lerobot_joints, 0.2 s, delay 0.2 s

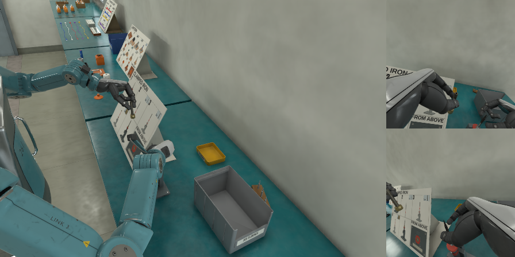R joints 46 36 -64 104 43 -31 78, 485 5 196, -8 82 -57, 100 9 0, 10, tips 15 29 124, 15 65 125, 6 44 74. L joints 22 52 -23 131 42 -52 87, 467 155 296, 21 -79 -57, -97 -26 0, 0, tips 15 -37 124, 16 -57 125, 7 -44 68. Torso joints 381. Base. Camera 202 -689 788, 44 70 -56, 86 -51 5
{"right_j1.pos": 46.2, "right_j2.pos": 36.0, "right_j3.pos": -63.6, "right_j4.pos": 104.2, "right_j5.pos": 43.2, "right_j6.pos": -30.8, "right_j7.pos": 77.8, "right_grip.pos": 11, "right_thumb_x.pos": 15.0, "right_thumb_y.pos": 28.9, "right_thumb_z.pos": 124.1, "right_index_x.pos": 15.3, "right_index_y.pos": 64.8, "right_index_z.pos": 125.3, "right_middle_x.pos": 6.3, "right_middle_y.pos": 43.9, "right_middle_z.pos": 74.4, "left_j1.pos": 21.7, "left_j2.pos": 52.1, "left_j3.pos": -22.6, "left_j4.pos": 131.1, "left_j5.pos": 42.4, "left_j6.pos": -51.8, "left_j7.pos": 86.6, "left_grip.pos": 0, "left_thumb_x.pos": 15.0, "left_thumb_y.pos": -37.0, "left_thumb_z.pos": 124.3, "left_index_x.pos": 16.0, "left_index_y.pos": -56.6, "left_index_z.pos": 125.5, "left_middle_x.pos": 6.6, "left_middle_y.pos": -43.6, "left_middle_z.pos": 67.7, "t1.pos": 381.2, "forward.pos": 0.0, "left.pos": 0.0, "turn_left.pos": 0.0}

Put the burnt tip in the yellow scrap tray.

{"right_j1.pos": 46.2, "right_j2.pos": 35.7, "right_j3.pos": -63.5, "right_j4.pos": 104.3, "right_j5.pos": 43.1, "right_j6.pos": -31.0, "right_j7.pos": 77.9, "right_grip.pos": 1, "right_thumb_x.pos": 15.1, "right_thumb_y.pos": 34.8, "right_thumb_z.pos": 124.1, "right_index_x.pos": 15.4, "right_index_y.pos": 57.8, "right_index_z.pos": 125.3, "right_middle_x.pos": 6.2, "right_middle_y.pos": 43.7, "right_middle_z.pos": 74.7, "left_j1.pos": 21.7, "left_j2.pos": 52.1, "left_j3.pos": -22.6, "left_j4.pos": 131.1, "left_j5.pos": 42.4, "left_j6.pos": -51.8, "left_j7.pos": 86.6, "left_grip.pos": 1, "left_thumb_x.pos": 16.0, "left_thumb_y.pos": -43.7, "left_thumb_z.pos": 122.9, "left_index_x.pos": 16.9, "left_index_y.pos": -50.5, "left_index_z.pos": 123.6, "left_middle_x.pos": 6.5, "left_middle_y.pos": -43.5, "left_middle_z.pos": 68.3, "t1.pos": 381.2, "forward.pos": 0.0, "left.pos": 0.0, "turn_left.pos": 0.0}
